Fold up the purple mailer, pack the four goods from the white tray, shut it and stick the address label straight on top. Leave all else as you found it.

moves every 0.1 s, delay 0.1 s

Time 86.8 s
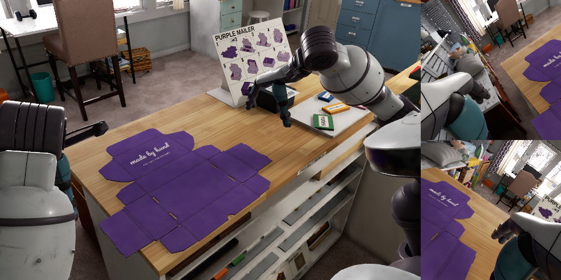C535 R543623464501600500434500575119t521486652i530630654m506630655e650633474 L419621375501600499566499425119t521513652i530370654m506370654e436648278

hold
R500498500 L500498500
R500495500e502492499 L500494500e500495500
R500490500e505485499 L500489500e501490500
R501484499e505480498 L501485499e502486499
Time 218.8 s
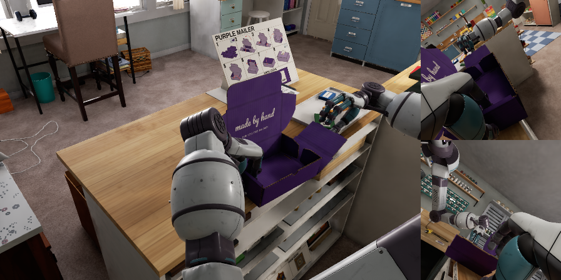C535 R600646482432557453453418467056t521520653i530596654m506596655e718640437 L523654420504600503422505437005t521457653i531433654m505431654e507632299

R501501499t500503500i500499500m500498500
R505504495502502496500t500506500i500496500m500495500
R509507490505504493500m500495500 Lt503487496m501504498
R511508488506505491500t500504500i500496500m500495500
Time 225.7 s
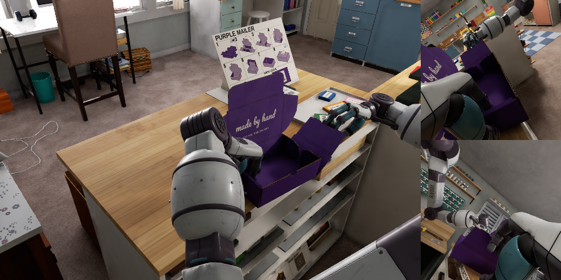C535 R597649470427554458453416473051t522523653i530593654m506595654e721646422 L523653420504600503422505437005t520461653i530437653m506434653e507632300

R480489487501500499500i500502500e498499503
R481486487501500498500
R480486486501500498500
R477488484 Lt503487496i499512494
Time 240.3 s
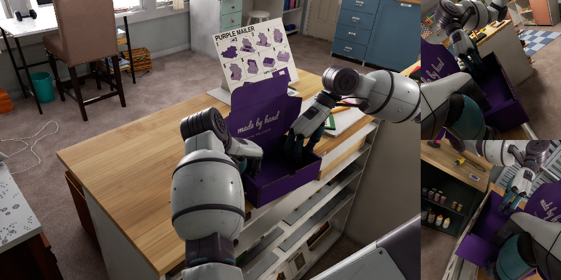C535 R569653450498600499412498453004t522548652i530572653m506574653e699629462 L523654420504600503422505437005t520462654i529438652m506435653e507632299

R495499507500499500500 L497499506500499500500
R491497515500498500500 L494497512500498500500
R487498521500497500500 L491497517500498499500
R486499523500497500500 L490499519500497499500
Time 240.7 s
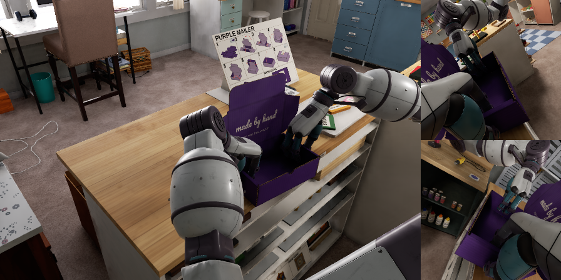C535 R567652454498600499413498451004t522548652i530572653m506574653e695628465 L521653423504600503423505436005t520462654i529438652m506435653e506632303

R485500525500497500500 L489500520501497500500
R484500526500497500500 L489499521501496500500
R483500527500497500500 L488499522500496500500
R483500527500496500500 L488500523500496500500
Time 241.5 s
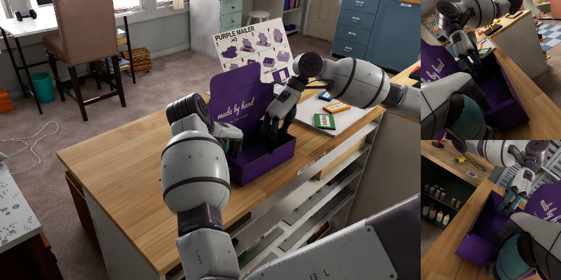C535 R553652476499600498418498442004t522548652i530572653m506574653e677624472 L511653441504600503430505429005t520462654i529438652m506435653e505630319

R487502520501497500500 L492501517501497501500
R489503516500498501500t502515495i499492498m500496499 L493503514501497500500t503488497i500508497m500502499
R494503509t501505498i500497499m500499499 L496502509t501496499i500503499m500501500
Rt500499500i500500499m500501500 Lt500501500i500500499m500499500
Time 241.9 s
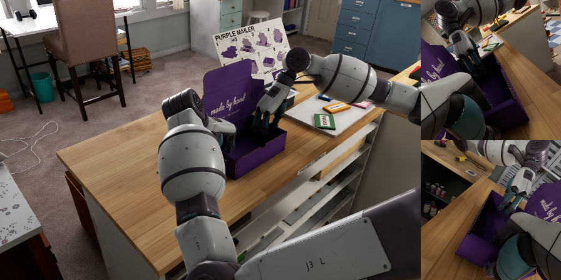C535 R548653484498600498420498439005t522548652i530572653m506574654e671623473 L507654447504600504433505426005t520462654i530438652m506435653e505630324

R500501500501500500500i500501500 Li500499500
R500501499i500501500m500501500 Lm500499500
Rt500500499i500501500m500501500 L500501500t501500500i500498500m500498500
Rt500498500i500503500m500503500 Lt501502500i500497500m500497500
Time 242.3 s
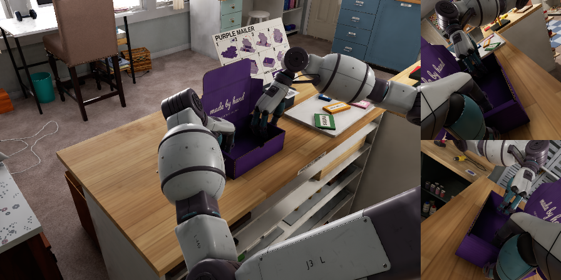C535 R548653484498600499421498439009t521545652i530573653m506575654e671623473 L507653448504600504433505426009t520465654i530437653m506434653e505630324

Rt500492500i500507500m500506500 Lt501505500i500490501m500490501
Rt500489501i500507501m500505501 Lt501506499i500486502m500488501
Rt500492501m500502501 Lt501502499i500488501m500490501
Rt500497501i500501501 Lt500498500i500492501
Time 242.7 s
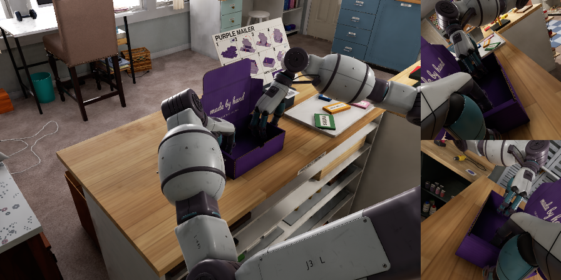C535 R548653484498600499421498439024t521536653i530580654m506581654e671623473 L507654448504600504433506426026t521470653i530425654m506422654e505630324

Lt500496500
Lt500496500
Rm500501500 Lm500499500
R500498500 L500497500
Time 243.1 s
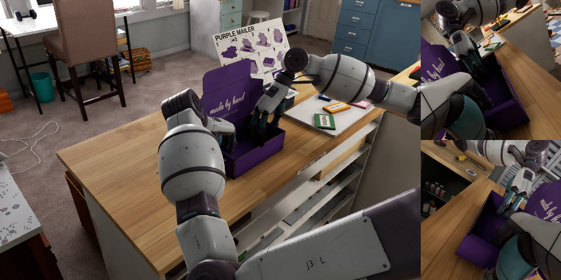C535 R548653484498600499421498439025t521535653i530581654m506581654e671623473 L507654448504600504433506426026t521466653i530419654m506419654e505630324

R500484500i500501500 L500484500
R500469500 L500469500
R500461501 L500461499
R501465500 L501465499
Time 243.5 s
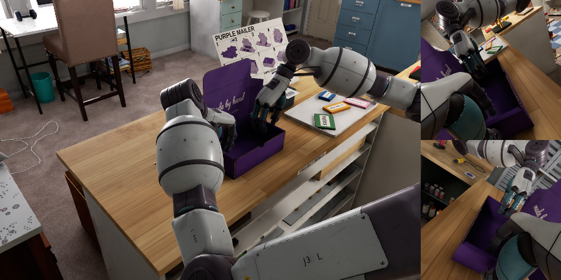C535 R547642484498600499420498439026t521535653i530581654m506582654e670620476 L507643448503600505433506426026t521466653i530419654m506419654e502626326

R501479500 L500479500
R500493500 L500493500
R499500500
hold
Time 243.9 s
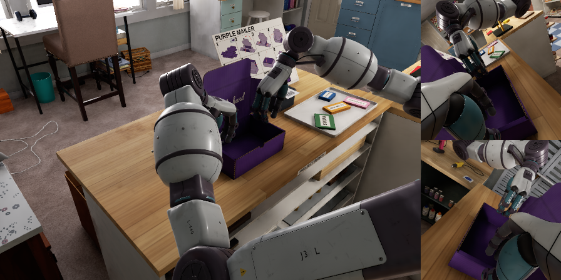C535 R548637484498600499420498439026t521535653i530581654m506582654e669618477 L507637448504600504433506426026t521465653i530419654m506419654e501625327

hold
hold
R518494511500507500500t500496500i500503500m500503500 L492495494499496494500t500504500i500496500m500496500
R535488523500513500500t500493500i500507500m500507500 L484489489499491487500t500507500i500492500m500493500
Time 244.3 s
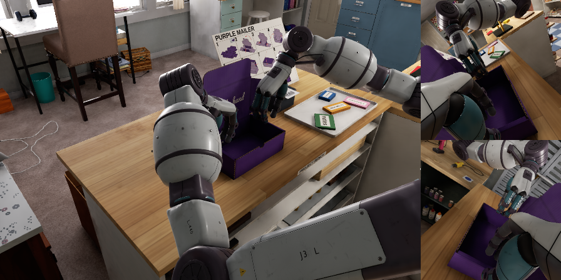C535 R550636486499600499418498442028t521534653i530582654m506582655e672617478 L506636447507600504435507424028t521466653i530418654m506417654e501625326

R544486528500516500500t500490500i500509500m500509500 L482486486499489484500
R544489525500517500500t500489500i500510500m500510500 L483488485499490484500
R544494524500518500500t500489500i500510500m500510500 L482490486498490484500i500499500
R543497523500518500500t500489500i500511500m500511500 L482490488498489484500
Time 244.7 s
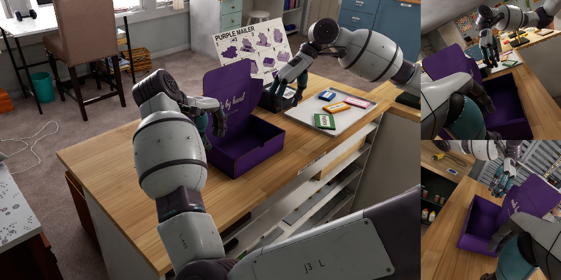C535 R569631497498600500406498465053t521521653i530595655m506595655e693614477 L500631441529595505451520415040t521472653i530412654m506412654e501626321

R543499522500517500500t500489500i499511500m500511500e547493490 L482491490498489484500
R544500522500517500500t500489500i499511500m500511500 L483492492499489484500
R544501521500518500500t500491500i500509500m500509500 L484493494499490484500
R543500521500518500500 L485494495498490485500
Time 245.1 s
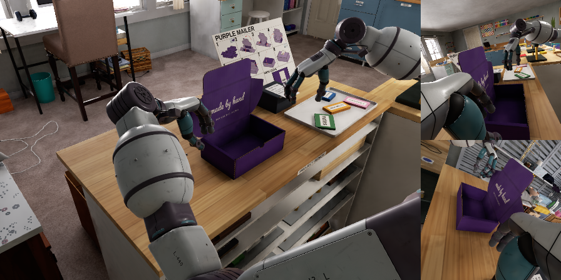C535 R587631507498600500400498491080t521508653i530609655m506609655e714610473 L493626438550586510471528408040t521472653i530412654m506412654e502628317

R543501521500517499500 L485496497498489485500
R542504520500516499500 L485497499498489484500
R534515515500514500500 L485498501498489484500
R524526510500510500500 L486499502498490485500
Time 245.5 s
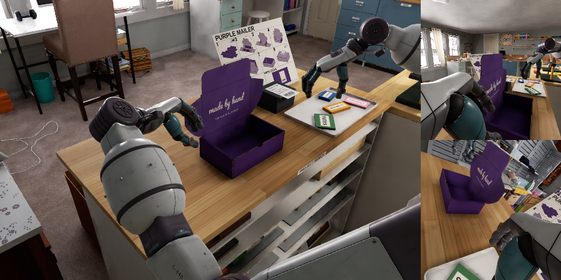C535 R604633515498600500401498515085t521506653i530611655m506611655e731603467 L487624437566573518494529405040t521472653i530412654m506412654e504630315

R512521505500505499500 L487500502498490485500
L487498503499489484500
R499500500 L487499503498489484500
R500500499 L487500502498489485500
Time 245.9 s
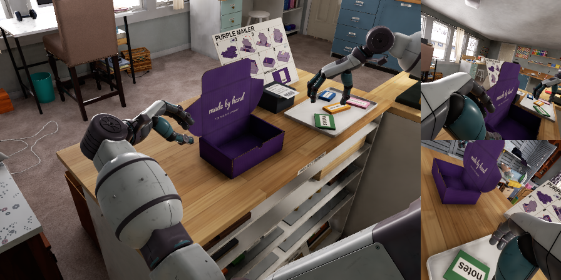C535 R607639517498600500402498519085t521506653i530611655m506611655e734603465 L482623439578556527515525404040t521472653i530412654m506412654e507633315

L488499502499489485500
L488499502499489484500
L489500503498489484500
L488499503498489485500
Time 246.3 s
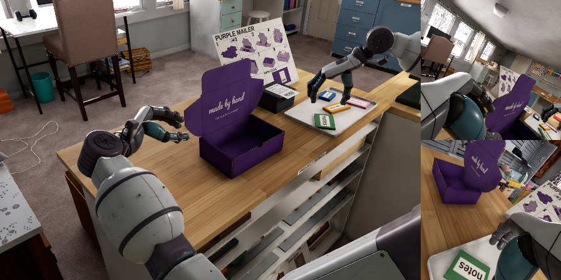C535 R608639516498600500402498519085t521506653i530611655m506611655e734603465 L477621440584538539536517408040t521472653i530412654m506412654e511637313

L489499502498489485500
L489499502498489484500
L489499502499489484500
L489499502499489485500
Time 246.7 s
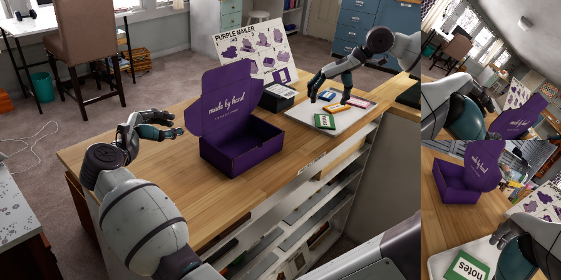C535 R608639516498600500402498519085t521506653i530611655m506611655e734603465 L472620442583520552552505415040t521472653i530412654m506412654e515640311

L489499503498489485500
L490499503498490485500
L495500501499493490500
L499500500500497497500
